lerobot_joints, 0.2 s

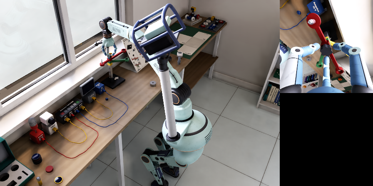R joints 6 28 50 1 90 52, 576 -61 263, 1 -1 -100, 53 -85 1, 43, tips 0 -29 147, 25 14 146, -26 15 146. Torso joints 145. Base. Camera -576 1255 1309, 43 -65 -63, -83 -55 0
{"j1.pos": 6.1, "j2.pos": 28.3, "j3.pos": 49.8, "j4.pos": 0.6, "j5.pos": 90.0, "j6.pos": 51.9, "grip.pos": 30, "thumb_x.pos": 0.0, "thumb_y.pos": -29.2, "thumb_z.pos": 146.9, "index_x.pos": 25.4, "index_y.pos": 14.4, "index_z.pos": 146.1, "middle_x.pos": -25.7, "middle_y.pos": 15.2, "middle_z.pos": 146.3, "t1.pos": 144.9, "forward.pos": 0.0, "left.pos": 0.0, "turn_left.pos": 0.0}

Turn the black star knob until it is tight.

{"j1.pos": 6.1, "j2.pos": 28.3, "j3.pos": 49.8, "j4.pos": 0.6, "j5.pos": 90.0, "j6.pos": 52.7, "grip.pos": 24, "thumb_x.pos": 0.0, "thumb_y.pos": -23.2, "thumb_z.pos": 146.9, "index_x.pos": 22.4, "index_y.pos": 12.4, "index_z.pos": 147.1, "middle_x.pos": -21.7, "middle_y.pos": 13.2, "middle_z.pos": 147.3, "t1.pos": 144.9, "forward.pos": 0.1, "left.pos": 0.0, "turn_left.pos": 0.0}
